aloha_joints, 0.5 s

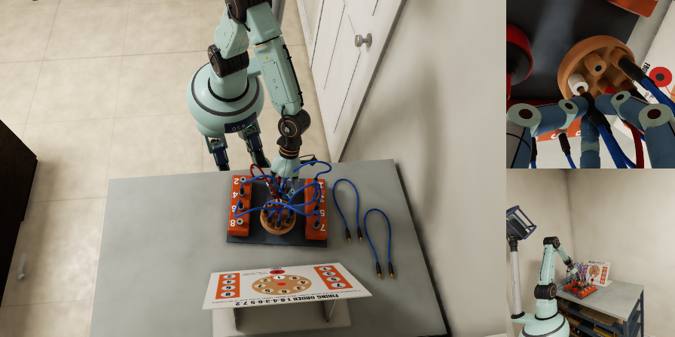R joints -2 12 115 -37 30 73, 490 -57 149, 33 -28 -90, 68 -59 44, 8, tips 0 -11 145, 12 6 146, -9 5 144. Torso joints 272. Base. Camera 906 -359 1213, -44 21 -87, 44 90 0
[-0.035, 0.211, 2.014, -0.644, 0.522, 1.266, 0.05, 0.000, -0.011, 0.145, 0.012, 0.006, 0.146, -0.009, 0.005, 0.144, 0.272, 0.000, 0.000, 0.000]

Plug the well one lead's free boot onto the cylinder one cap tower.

[-0.024, 0.226, 2.022, -0.662, 0.498, 1.281, 0.20, 0.000, 0.016, 0.127, -0.023, -0.013, 0.115, 0.022, -0.012, 0.116, 0.272, 0.000, 0.000, 0.000]
